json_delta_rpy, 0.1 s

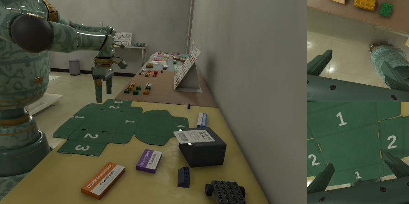R 448 -29 907, -1 0 -100, -1 -100 0, 110. L 311 484 926, 0 0 -100, 0 -100 0, 110. Base. Camera 717 -823 1176, -8 94 -33, 99 10 5

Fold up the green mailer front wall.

{"right": {"position": {"x": 0.7, "y": -0.7, "z": -0.3}}}
